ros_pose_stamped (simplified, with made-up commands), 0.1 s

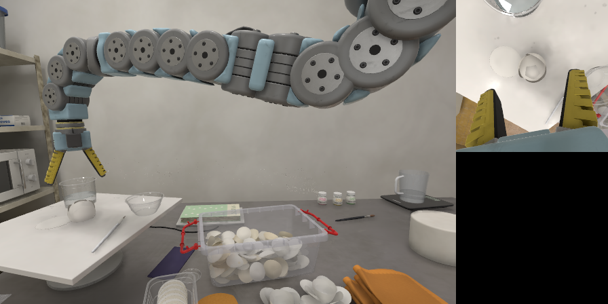R 228 718 261, 0 0 -100, 78 -63 0, 92. Base. Camera -291 178 410, 97 21 -14, 21 -98 -4
pose: {position: {x: 0.2276, y: 0.7178, z: 0.2611}, orientation: {x: -0.902, y: -0.432, z: -0.001, w: 0.001}}
gripper: {position: 0.0918}
base: {forward: 0.0000, left: 0.0000, turn_left: 0.000}

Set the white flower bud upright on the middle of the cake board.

finished: true
